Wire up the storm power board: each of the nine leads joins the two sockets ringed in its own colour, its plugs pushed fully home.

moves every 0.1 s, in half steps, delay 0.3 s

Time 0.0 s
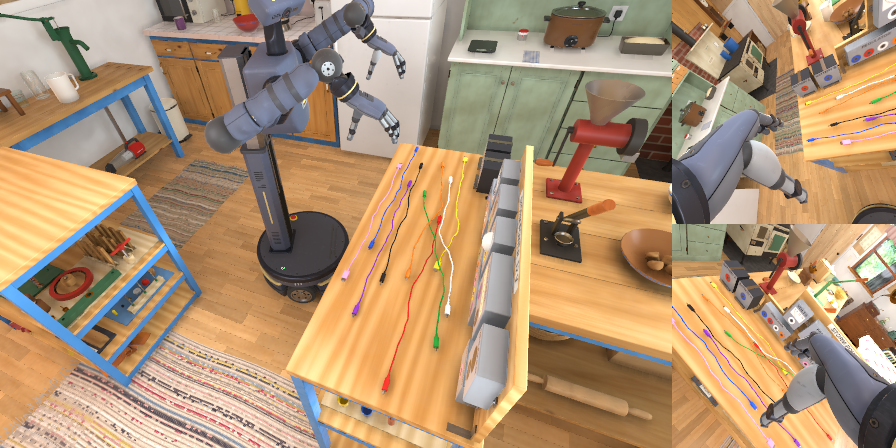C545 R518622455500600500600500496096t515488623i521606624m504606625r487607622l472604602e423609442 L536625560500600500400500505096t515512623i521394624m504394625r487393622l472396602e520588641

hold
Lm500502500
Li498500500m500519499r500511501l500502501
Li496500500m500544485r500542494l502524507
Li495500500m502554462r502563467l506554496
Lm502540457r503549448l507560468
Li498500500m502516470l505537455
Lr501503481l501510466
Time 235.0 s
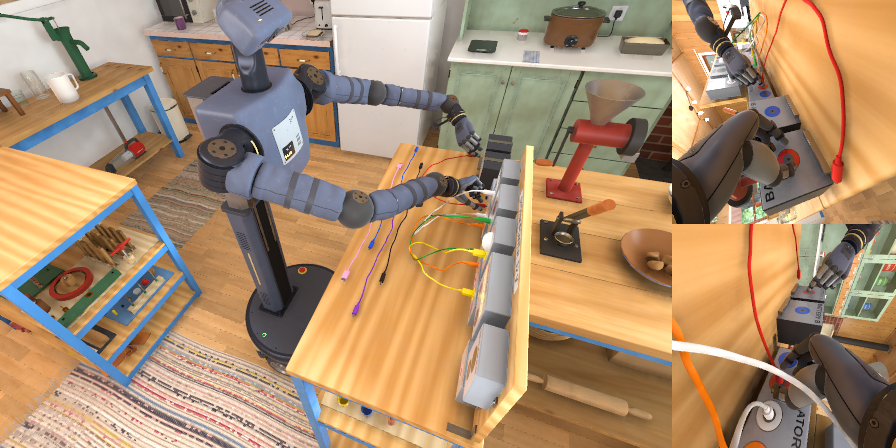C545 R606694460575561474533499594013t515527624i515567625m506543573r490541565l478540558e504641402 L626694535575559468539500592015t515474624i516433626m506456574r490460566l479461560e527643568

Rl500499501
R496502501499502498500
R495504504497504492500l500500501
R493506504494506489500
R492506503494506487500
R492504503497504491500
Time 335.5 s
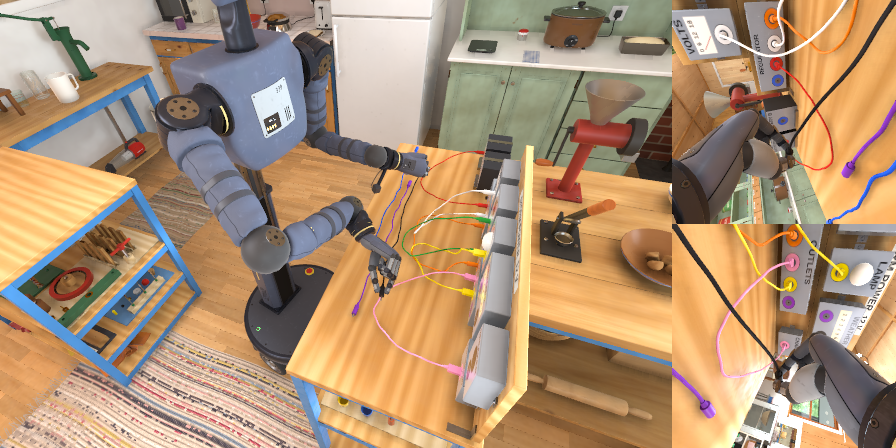C545 R520683371487557419598497482002t515534625i516557626m507545563r489543556l478542552e460624357 L564683494544557570414503551002t515466625i516443626m507455564r490458556l478458551e470666534

R491474445500470500500 L478476404500524500500t501490497i501510497e542504468
R493480453500470500500 L475482403500528500500t501491497i501509497e544504472
R494484455500470500500 L474484401500530500500t501489496i501511496m500500499e534504468
R495486456501470502500 L474486401499532503500t501491497i501509497e539500468
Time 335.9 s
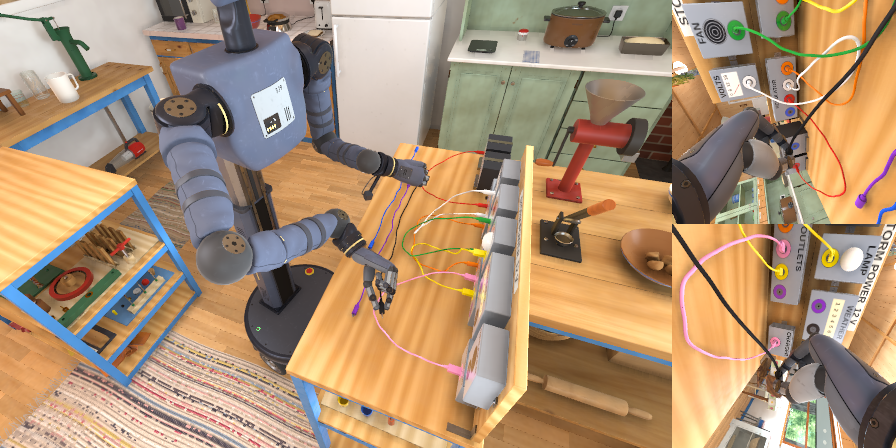C545 R518676356502557418600497500002t515534625i516557626m507545563r489543556l478542552e446612343 L559677472553557563422503562002t515466625i516443626m507455564r490458556l478458551e479668526

R494484459500468500500t500511497 L474486401499532503500e546496468
R494486462500468500500t500510497 L475486403500532500500t501489497i502510497e543496463
R495488464500470500500t501511497i501489496 L474486401500534500500t501487496i502512496e551494460
R495486461500470500500t501509497i501490496 L474484401500534500500t501485496i502514495e552492458
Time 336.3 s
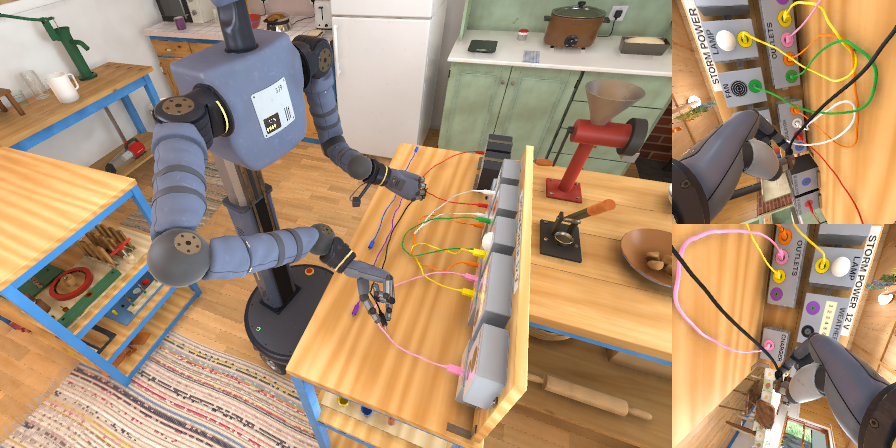C545 R517672346520557420597498523002t515534625i516557626m507545563r489543556l478542552e432603336 L554673450565557550438502578002t515466624i516443626m507455563r490458556l478458551e487668519

R497486460500468500500 L477486402501532502500t502484495i503516494r500499499e558484456
R495486461501468502500t502511497i502489497 L477486402499532503500t502486496i503514495e548484451
R495486461501470502500t502513496i502488496 L477486402498532501500t502484495i503516494e530488449
R496486463500470500500t502511497i502490497l500500499 L475486403500534500500t502483494i502518493
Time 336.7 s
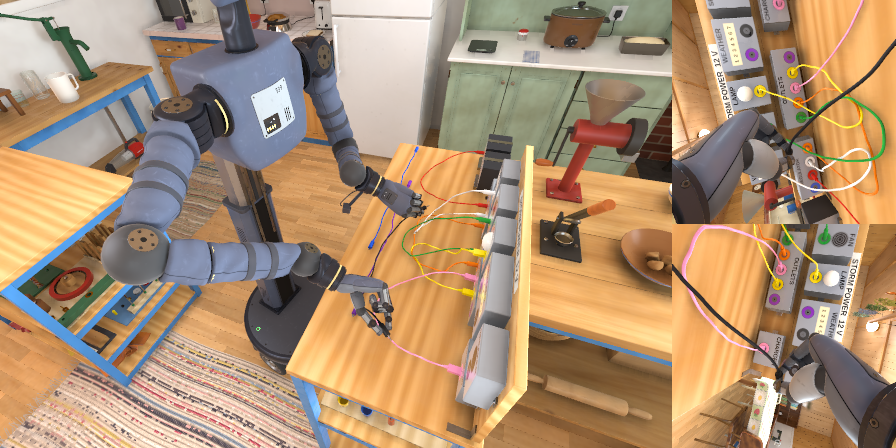C545 R517669338538557427589498545002t514534625i516557626m507545563r489543556l478542552e419597333 L549670428576556533459502591001t514465624i516443626m507455563r490458556l478458551e498667510

R496486463500468500500t502509498 L475486403500534500500t502482493i502519492
R496488463500468500500l501500500 L477486402501534502500
R497486460500470500500t501511497i501489496 L477484402501532502500
R497488460501470502500t502513496i502487495 L478484401498532501500
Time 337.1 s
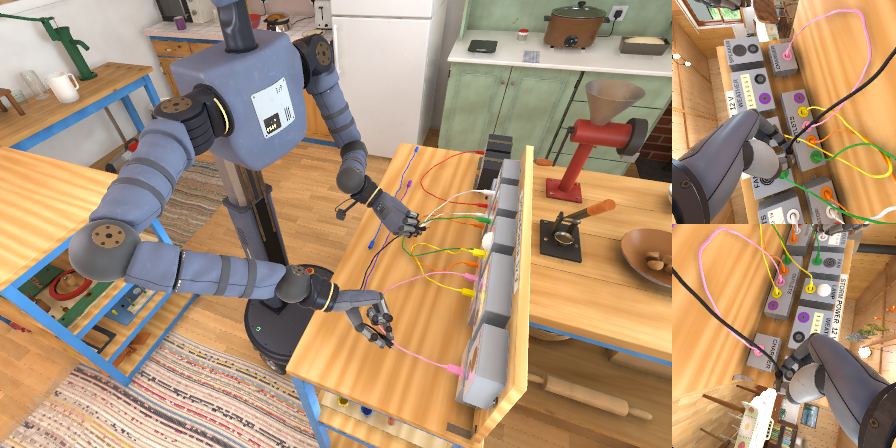C545 R517666330553557437577499564002t514534624i516557626m507545563r489543556l478542551e409594333 L544667406581556515482501598001t515465624i518443626m507455563r490457556l478458551e505664499

R498488457501468502500t502515495i502485495 L478486401498534501500t504483494
R499488456501468502500t502517494i502484494 L478486404500534500500
R508486458500470500500t502515495i502485494e521530504 L478486404500534500500e539456444
R521488457500472500500t502509498i502490497 L483486401499534503500e564436443
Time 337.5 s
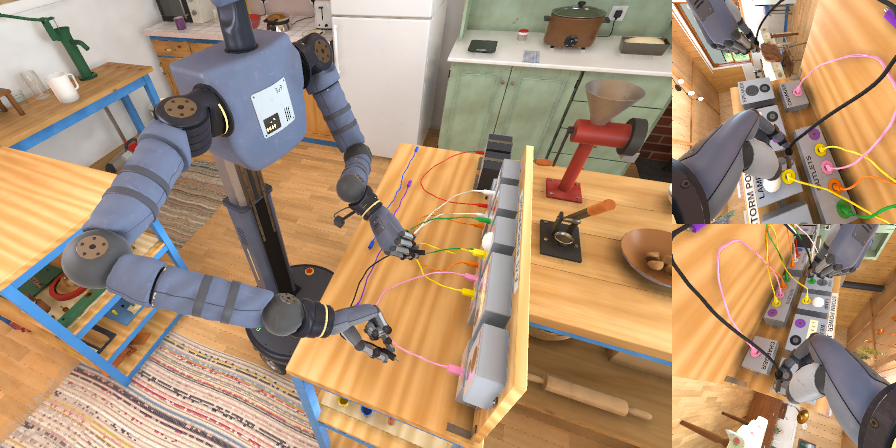C545 R516664322566557451560500580001t514534625i516557626m507545563r489543556l478542551e401600334 L539664384582557495505500600000t513464624i518443626m507455563r490457556l478458551e509660486

R533496457500476500500 L497490404499530503500t506483494e573420443
R548502464500484500500 L527500421499522503500e566420454
R556512473t501510497 L556510441499512503500e552430467
R553512480 L565514461498506501500e538446477
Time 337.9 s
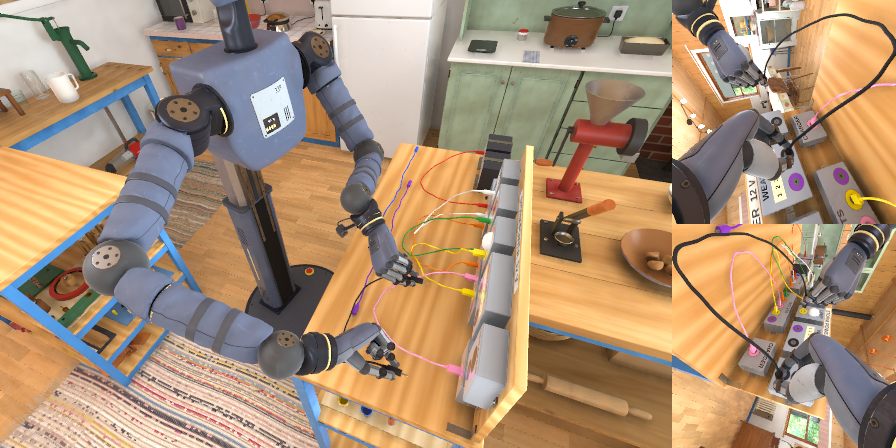C545 R519662313574558466542500591002t514534625i516557626m507545563r489543556l478542551e404607335 L534661361579557476530500596000t513465624i518443626m507455563r490457556l478458551e517651474

R545510485 L560514476e532452483
R534508487 L549512485e525460487
R526506489 L537508487e518466487
R513504495 L519506493t505487496i500513495e509480492
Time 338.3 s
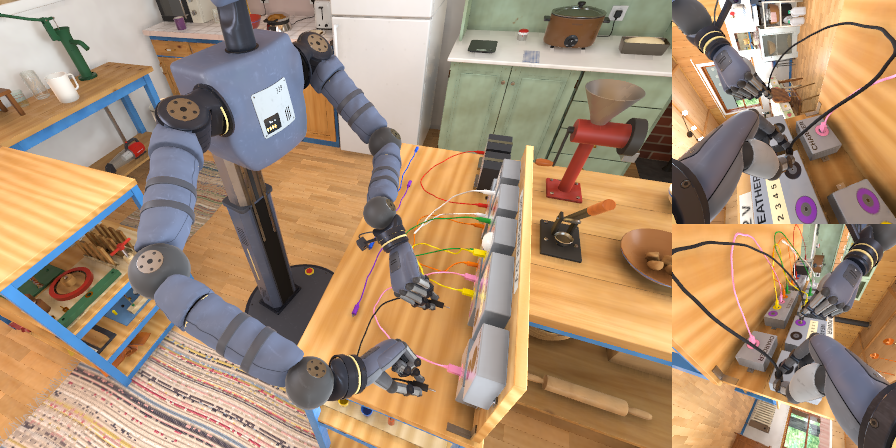C545 R530664307576558470537500593002t514534625i516557626m507545563r489543556l478542551e420612336 L545663349576557469537500593001t515465624i518443626m507455563r490457556l478458551e528636465

Lt504492498i499509497
hold
R498498501 Lt501491497i500508497
Lm500500501r500500501
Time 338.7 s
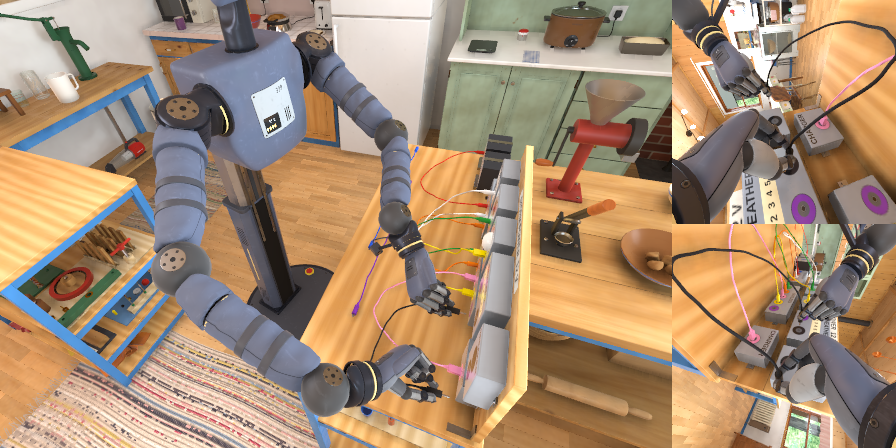C545 R535665305576558470537500593002t514534625i516557626m507545563r489543556l478542551e429613338 L552665347576557469537500593001t516465624i517443626m507455563r490457556l478458551e532629463

hold
hold
L506498499501508502500t499491498
L510498497502518503500t499490497i502511497
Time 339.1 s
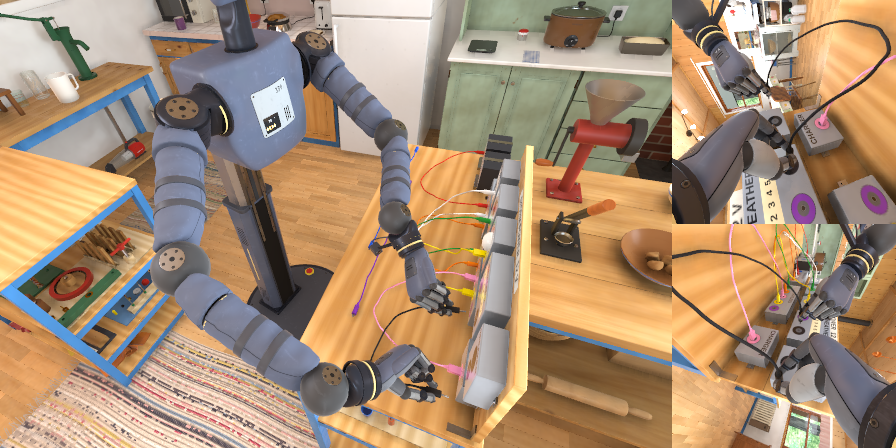C545 R535665305576558470537500593002t514534625i516557626m507545563r489543556l478542551e429613338 L551665347576557469537501593002t518465624i516443626m507455563r490457556l478458551e532629463

L514500496502522503500t499488496i502512496m500500499r500500499
L515500498502520503500t500489497i502511497
L515498498501512502500t500489497i502511496
L514498496
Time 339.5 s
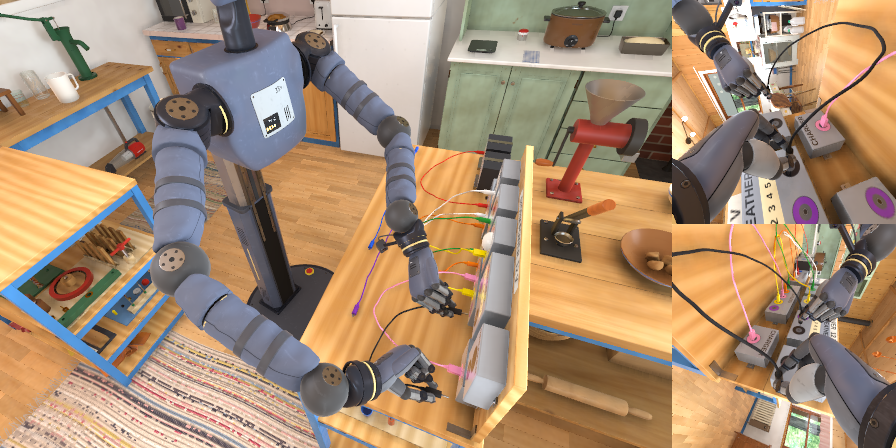C545 R535665305576558470537500593002t514534625i516557626m507545563r489543556l478542551e429613338 L552665346572558463545500589002t517465624i516442626m507455564r490457557l478458551e534627463

L511500496
L513498495
L514500496
L518500499t499488496i502512496
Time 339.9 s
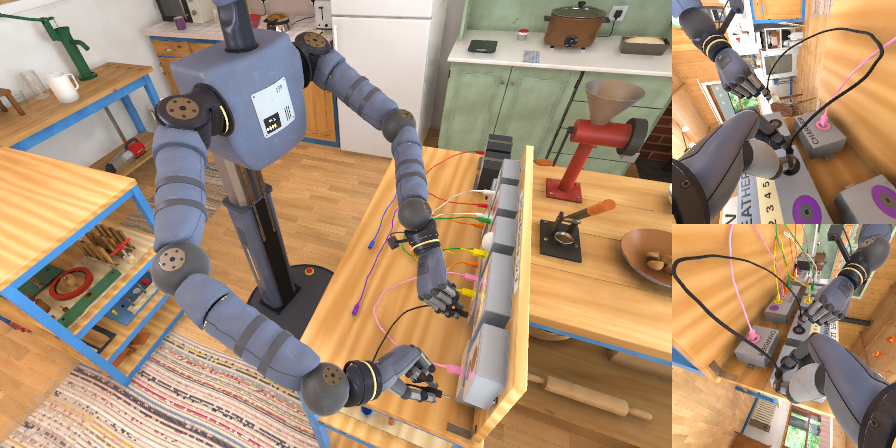C545 R535665305576558470537500593002t514534625i516557626m507545563r489543556l478542551e429613338 L556665345569559458552500586002t517465625i516443626m507455563r490457556l478458551e537622464

L518502499t498486495i502514495
Lt497484494i502516494
Lt497483494i502519493
Lt498481493i503521492
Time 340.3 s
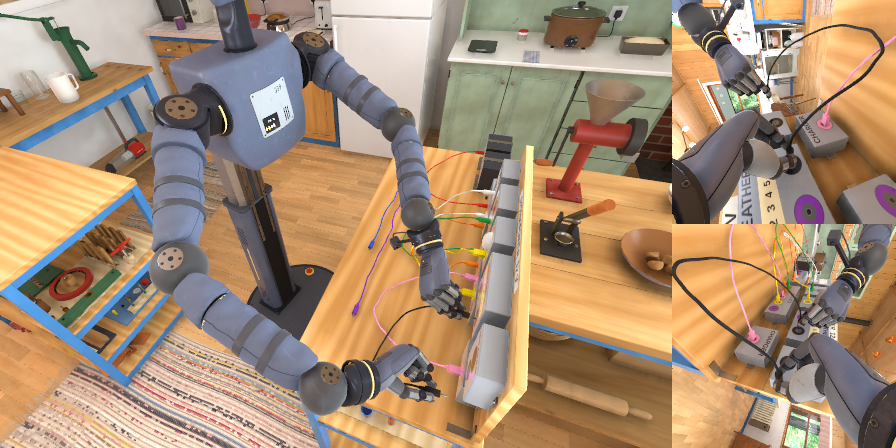C545 R534665305576557470537500593002t514534625i516557626m507545563r489543556l478542551e429613338 L557664344569559458552500585001t518465624i517443626m507455563r490457556l478458551e537621463

Lt498479492i504523490
hold
Lt498476490i504526488
L518506499
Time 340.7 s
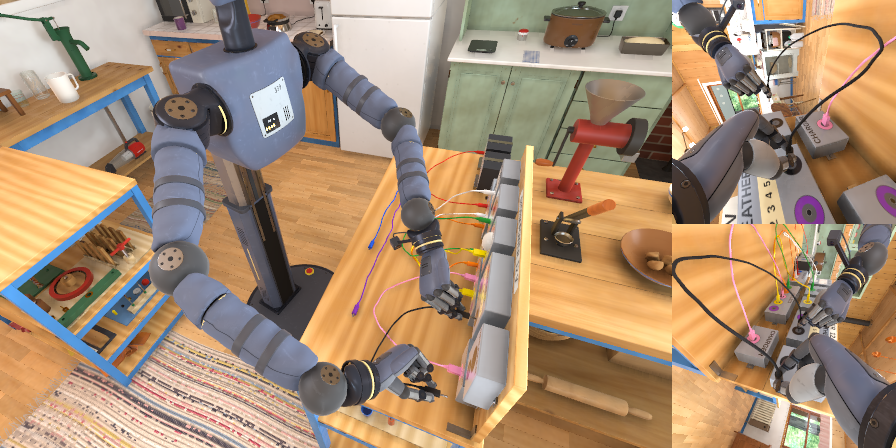C545 R534665305576557470537500593002t514534625i516557626m507545563r489543556l478542551e428613338 L556664344568559458552501585000t518464624i516443626m507455563r490457556l478458551e537621462

L519506500i503527487
L521506499
hold
hold
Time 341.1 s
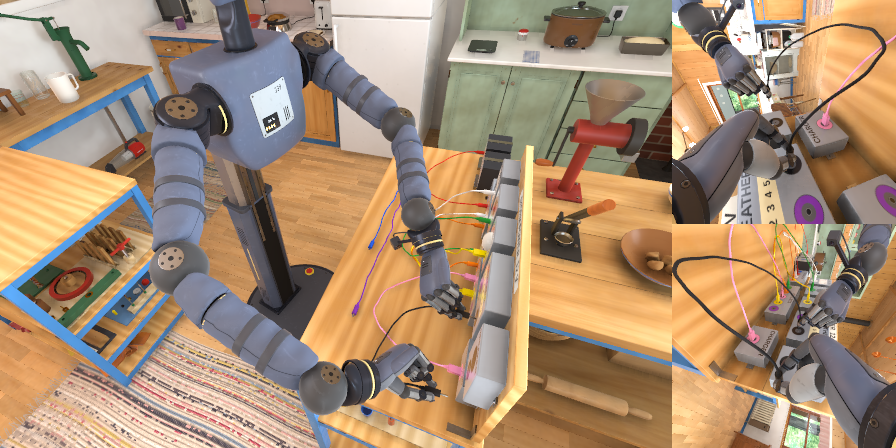C545 R534665306576557470537500593002t514534625i516557626m507545563r489543556l478542551e429613338 L557665344568559458552501585000t518464624i517443626m507455563r490457556l478458551e537621462

Rt502509497m500500501 L522504501
hold
hold
Lt497476489
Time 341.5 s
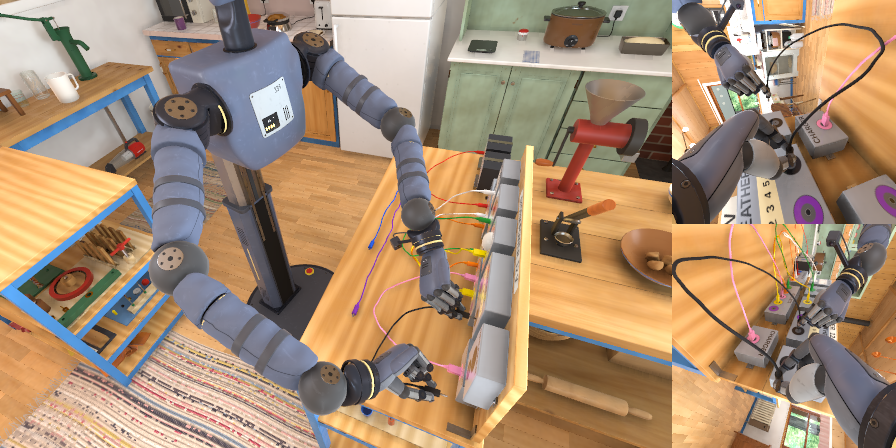C545 R534665306576557470537500593002t514534625i516557626m507545563r489543556l478542551e429613338 L557665344568559458552501585000t517464624i516443626m507455563r490457556l478458551e537621462

hold
L523506500
L525506499
hold
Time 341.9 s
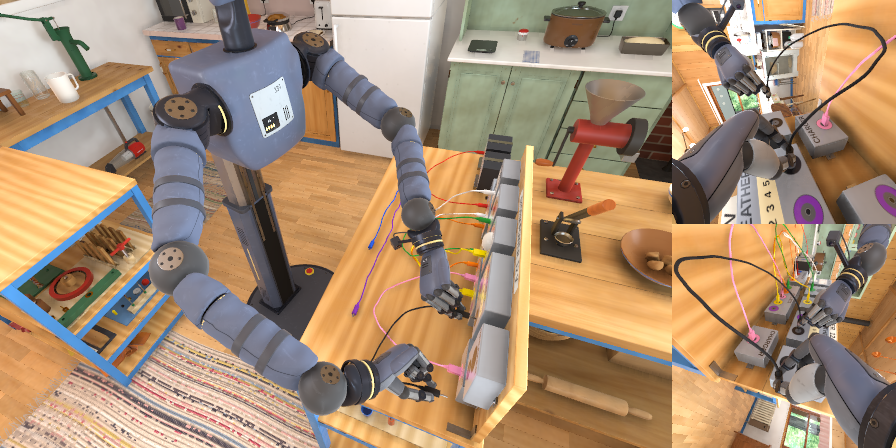C545 R534665305576557470537500593002t515534625i516557626m507545564r489543556l478542551e429613338 L557665344568559458552501585000t517464624i516443626m507455563r490457556l478458551e537621463

L527504498
hold
Lt501476490
hold
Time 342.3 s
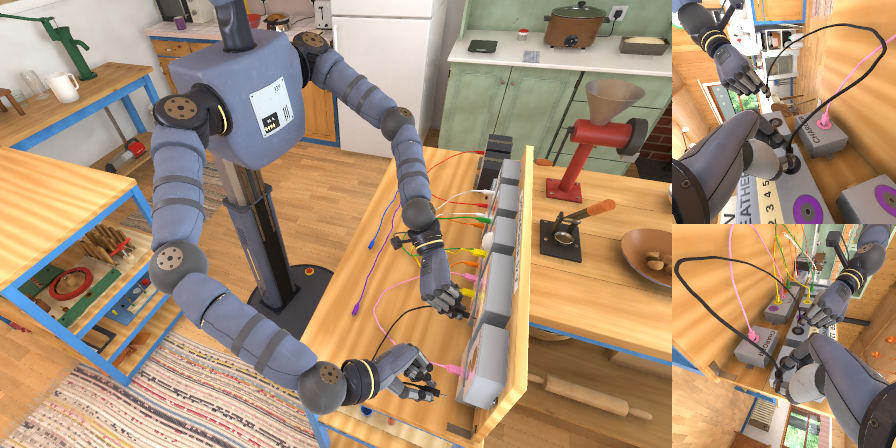C545 R534665306576557470537500593002t515534625i516557626m507545564r489543556l478542551e429613338 L557665344568560458552501585000t517464624i516443626m507455563r490457556l478458551e537621462

hold
hold
L528506500
hold
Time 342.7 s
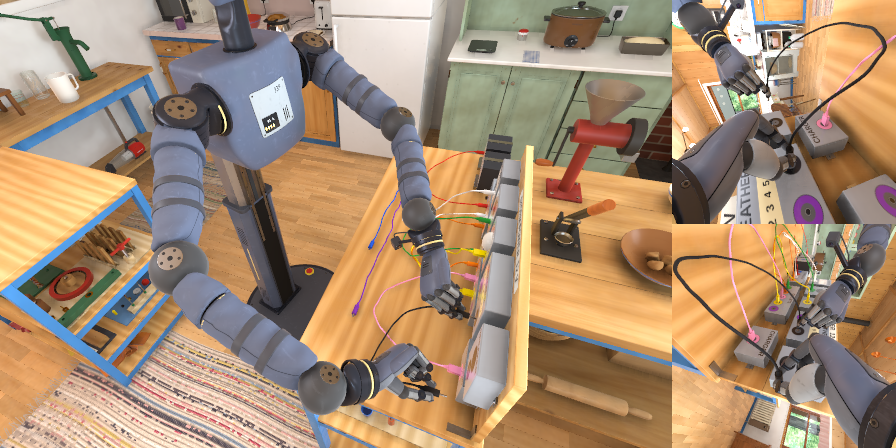C545 R534665306576557470537500593002t515534625i516557626m507545564r489543556l478542551e429613338 L557665344568560458552501585000t518464624i516443626m507455563r490457556l478458551e537620462

L531506500
hold
hold
hold
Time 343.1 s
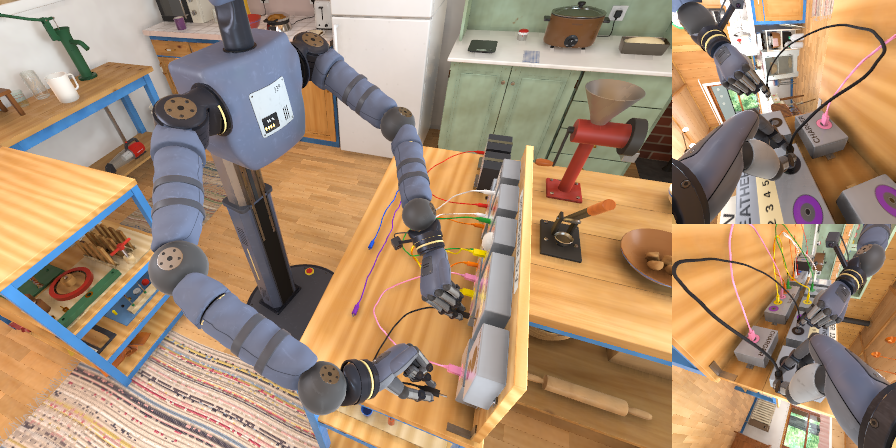C545 R534665306576557470537500593002t515534625i516557626m507545564r489543556l478542551e429613338 L557665344568560457553501585000t519464624i516443626m507455563r490457556l478458551e537620462

L530504499
L532502499
hold
hold
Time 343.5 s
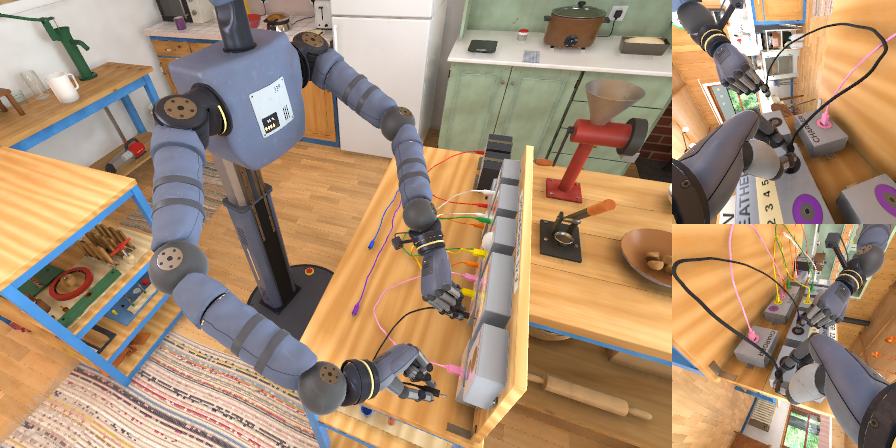C545 R534665306576557470537500593002t515534625i516557626m507545564r489543556l478542551e429613338 L557665344568560457553501585000t520464624i516443626m507455563r490457556l478458551e537620462

L532506499
hold
hold
L532508499
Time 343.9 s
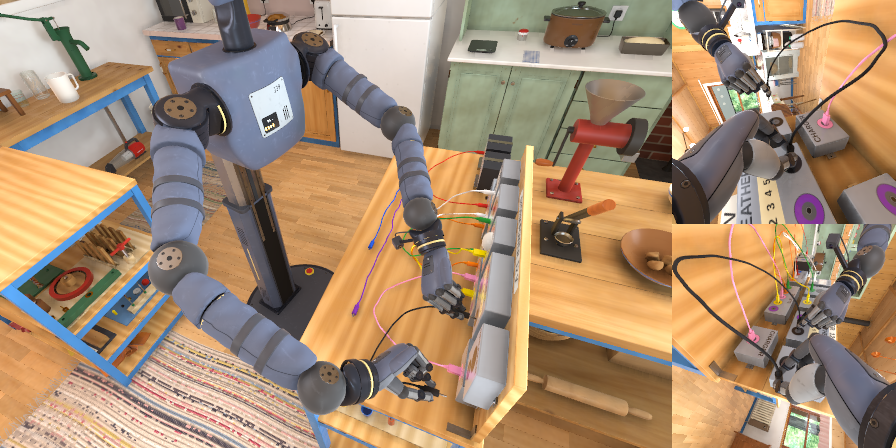C545 R534665306576557470537500593002t515534625i516557626m507545564r489543556l478542551e429613338 L557664344568560457553501585000t521463623i516443626m507455563r490457556l478458551e537620462

hold
hold
hold
L526506501t496480492i504524489
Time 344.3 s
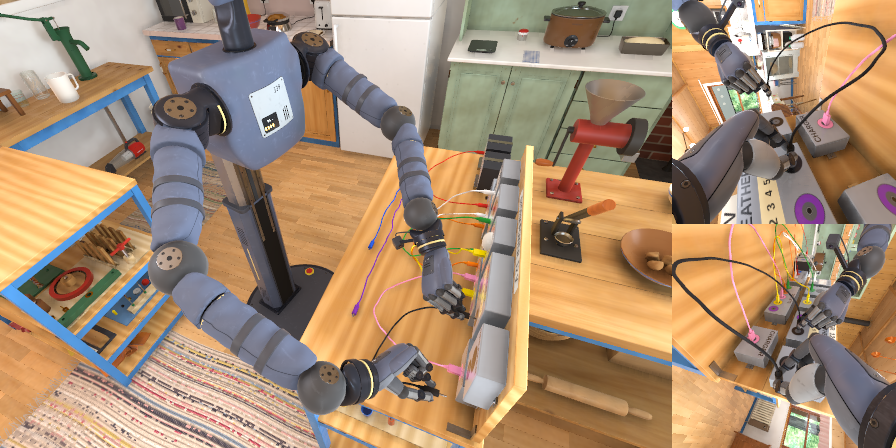C545 R534665306576557470537500593002t515534625i516557626m507545564r489543556l478542551e429613338 L557664344568560457553501585000t521463623i516443626m507455563r490457556l478458551e537620462

L519506500t496482494i504522491
L514506501t496483494i503521491
L509504499t496484495i503520492
L509502499t496485495i502519493
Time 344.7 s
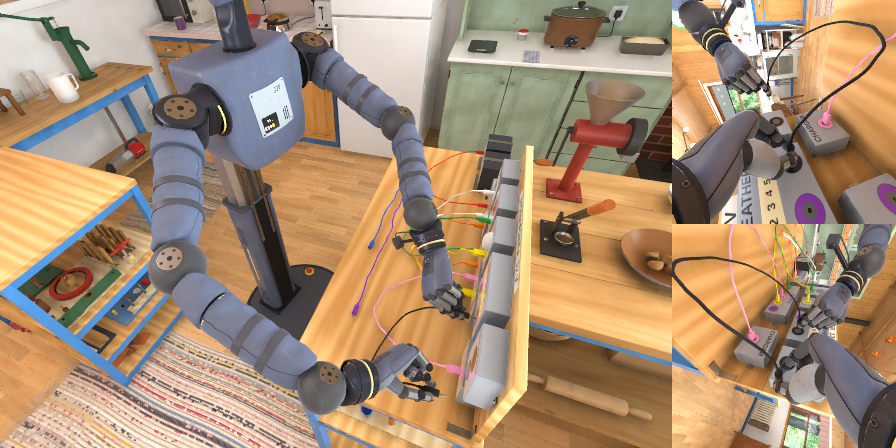C545 R534665306576557470537500593002t515534625i516557626m507545564r489543556l478542551e429613338 L557664344568560457552501585000t522463623i517443626m507455563r490457556l478458551e537620462

L506502499i496518493
Lt505484495
R497500499 L502500499t510484494i498516493
Lt509485495i502512495
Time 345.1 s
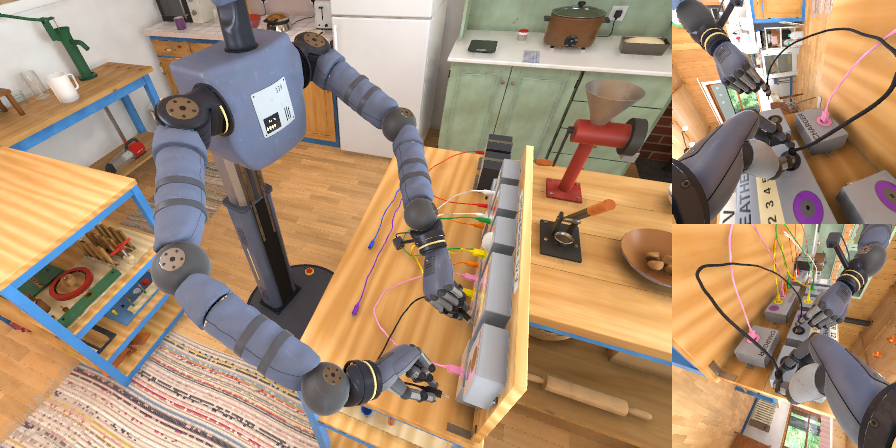C545 R535665305576558470537500593002t515534624i516557626m507545564r489543556l478542551e429613338 L558665344569559458552500586000t513464624i523444626m507455563r490457556l478458551e537620462

Lt500493498i501505498
R505502501 L508502502t492501500i501500500
Lt491503500i500498500
Lt496505500i500494500m500500501r500500501l500500501
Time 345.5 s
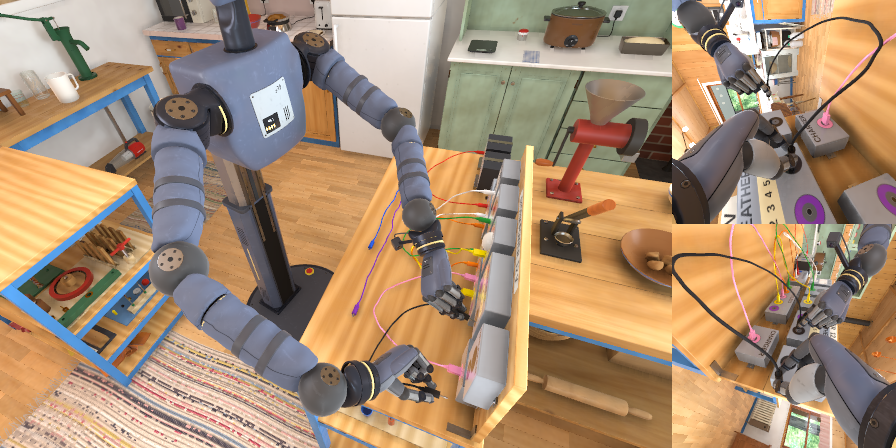C545 R534665305576558470537500593002t515534624i516557626m507545564r489543556l478542551e428613338 L557664344569559458552500585001t521465624i516444626m507455563r490457556l478458551e537620462

R500498500 Lt500508500i498490500m500501505r500501502l501502503
Lt502505500i499492500m500501504r500502506l500501503
L498500501m500501507r500501504l501502505
Lm500500504
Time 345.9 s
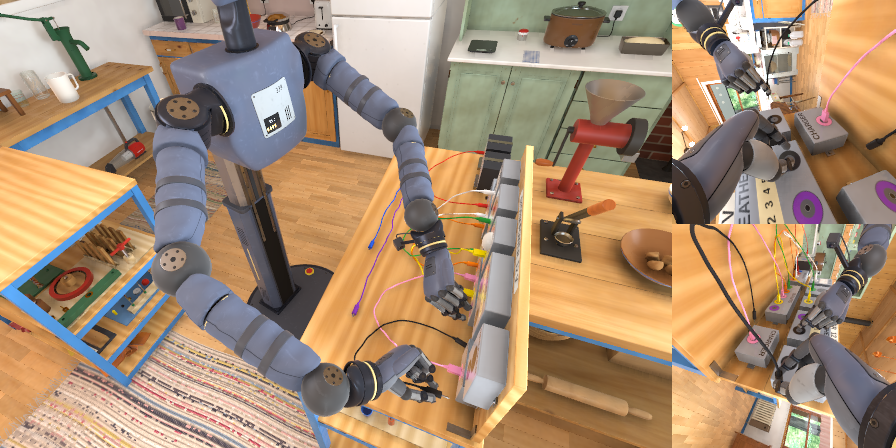C545 R535665305576558470537500593002t515534624i516557626m507545564r489543556l478542551e429613338 L559665344569559459551500586006t513468624i516440625m507455563r490457557l478458552e537620462

Lt501500500m500499504r500502503l500500503
Lm500500502r500502503l500500502
Lm499500502r500501503
Lm499500502l501500501
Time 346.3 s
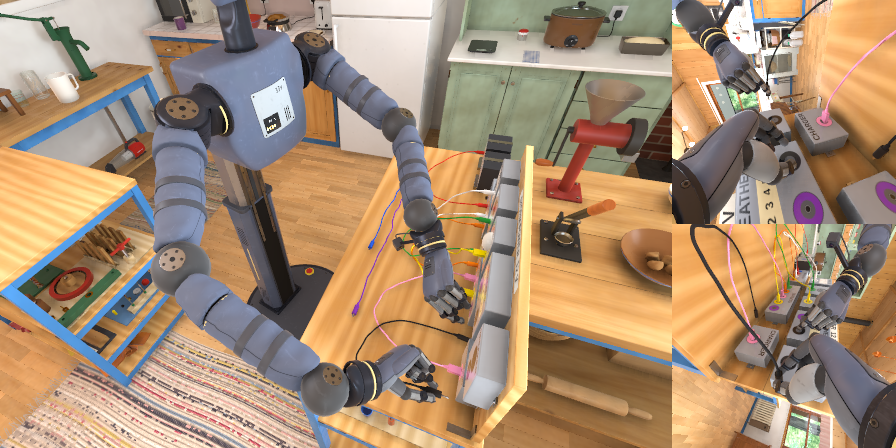C545 R535665305576558470537500593002t515534624i516557626m507545564r489543556l478542551e429613338 L558665344569559458551500586012t514472624i516434626m507456570r490459562l479461557e537620462

Lm500500502r500499501l501500501
Lr500499501
R498500501 L498500501
R480494510 L477496509
R456488519 L452488521
R443484541 L434484542500496500500
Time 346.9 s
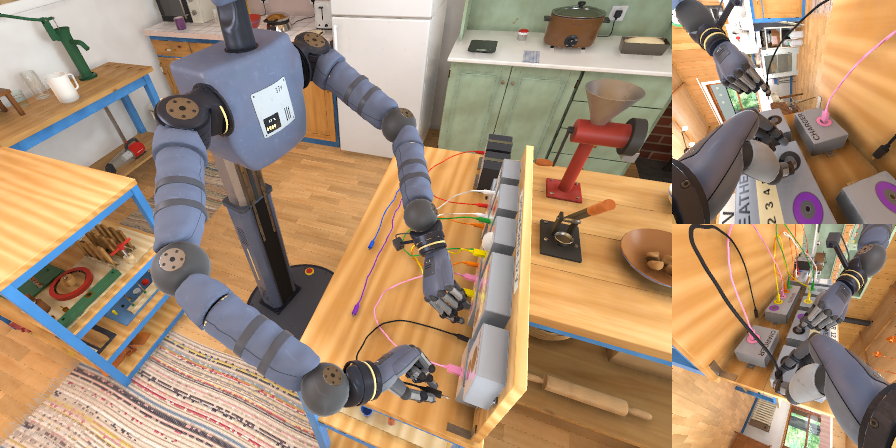C545 R535665305576558470537500593002t515534624i516557626m507545564r489543556l478542551e429613338 L558665344569559458551500586012t515472624i516433626m506456574r490460566l479461559e537620462

R443480564 L432482562499490498500
R467482582 L443486580499484498500
R498490587 L463490590498480497500e505540560
R536502556 L503500563499482498500
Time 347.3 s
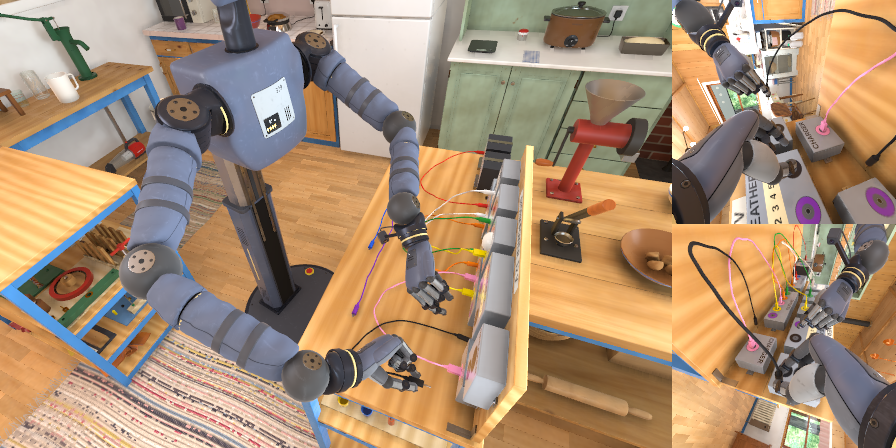C545 R526663311576558469538500593002t515534624i516557626m507545564r489543556l478542551e417611336 L548663350570559460550500587012t515472624i516434626m506456574r490460566l479461559e538625467

R561512508 L544514523499488498500
R568518481 L565520492502494499500
R559518474 L561520478
R544512481 L548512479
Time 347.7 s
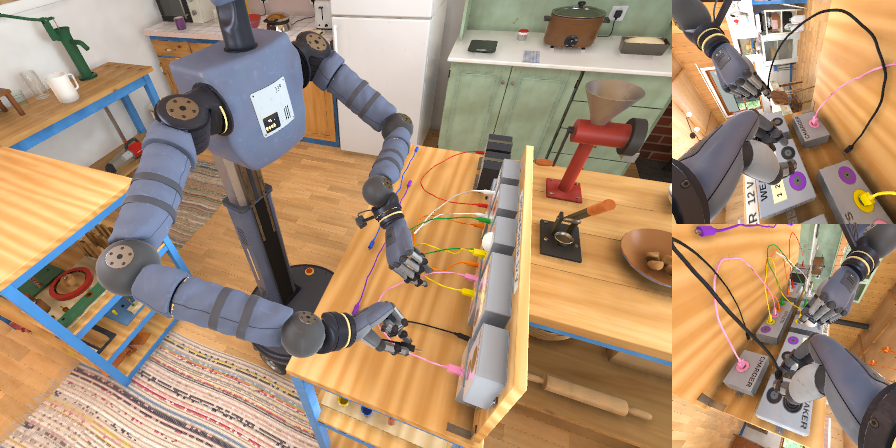C545 R527661325576557469538500593002t515534624i516557626m507545564r489543556l478542551e410608335 L544661366575557468539501592012t515472624i516434626m506456574r490460566l479461559e539633479

R531506489 L534508487
R519502496 L520502495
hold
hold
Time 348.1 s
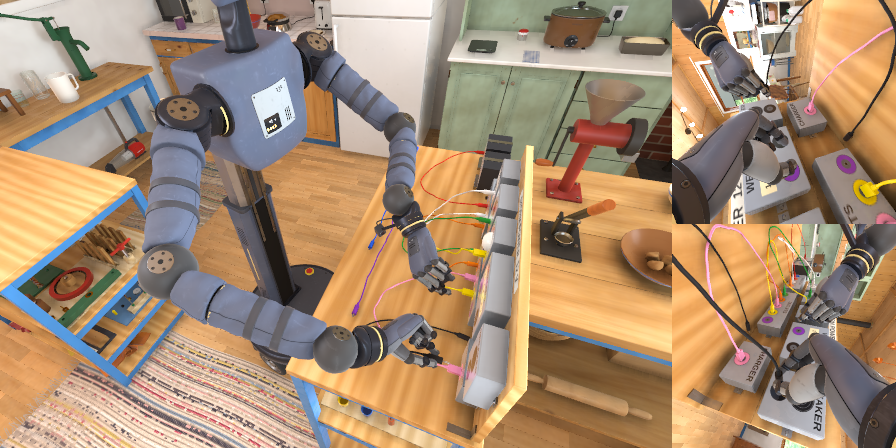C545 R539665320576558470537500593002t515534624i516557626m507545564r489543556l478542551e423612337 L556665362576558470537500593012t515472624i516434626m506456574r490460566l479461559e539631478

hold
hold
hold
hold
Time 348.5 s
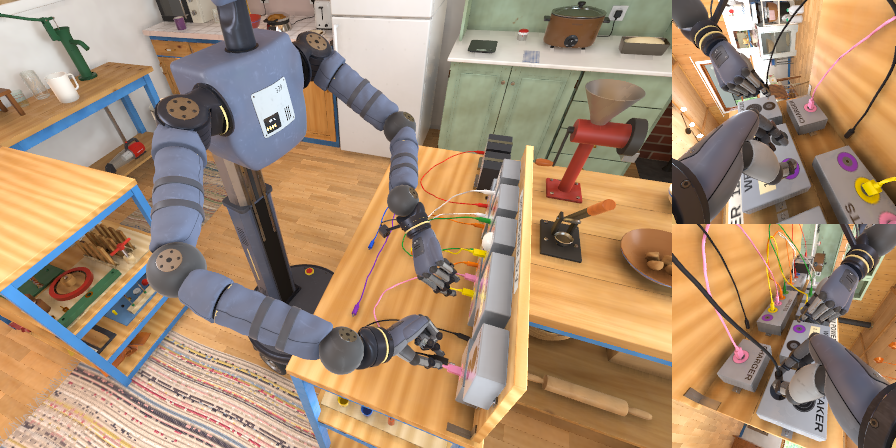C545 R541665320576558470537500593002t515534624i516557626m507545564r489543556l478542551e427613337 L557665361576558469537500593012t515472624i516434626m506456574r490460566l479461559e540631477

R513498495501496502500t501510497i501489496
R526498489501492506500t502511497i502488496m500500499
R527498491 L500502500
R519500493i502488496
